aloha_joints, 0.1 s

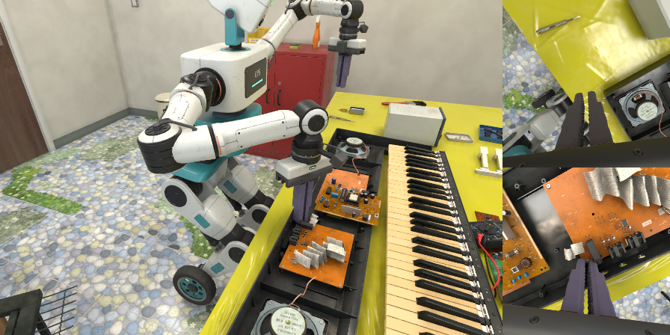R joints 75 74 -68 111 -91 98 73, 404 -378 36, 1 0 -100, -61 -79 0, 6. L joints -26 134 44 105 129 -88 106, 399 270 207, 0 0 -100, 91 -42 0, 8. Torso joints 195. Base. Camera 506 -974 516, -32 81 -50, 93 36 0
[-0.462, 2.342, 0.769, 1.835, 2.259, -1.534, 1.847, 0.06, 1.312, 1.299, -1.190, 1.936, -1.592, 1.712, 1.278, 0.04, 0.195, 0.000, 0.000, 0.000]

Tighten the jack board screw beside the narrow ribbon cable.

[-0.462, 2.343, 0.769, 1.834, 2.259, -1.535, 1.847, 0.07, 1.299, 1.285, -1.180, 1.922, -1.595, 1.711, 1.643, 0.00, 0.195, 0.000, 0.000, 0.000]
